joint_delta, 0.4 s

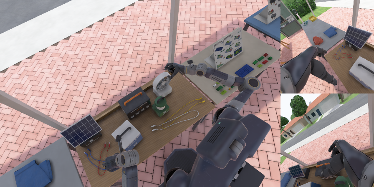R joints 84 92 -79 102 103 -30 68, 559 -276 521, 42 82 -39, 88 -47 -5, 33, tips 16 12 114, 16 76 108, 6 44 75, -10 40 66, -21 39 60. L joints 78 102 -55 116 78 -110 101, 407 352 500, 21 -15 -97, -43 -90 5, 96, tips 15 12 123, 21 -106 124, 4 -106 125, -13 -107 122, -28 -104 102. Torso joints 715. Base. Camera 144 246 1426, 42 -27 -87, -71 -70 -13

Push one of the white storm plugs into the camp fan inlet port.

R549418424622427542412481t501514492i501491499m500500500r500500500l501500500 L500500499500499500500500 B500500500
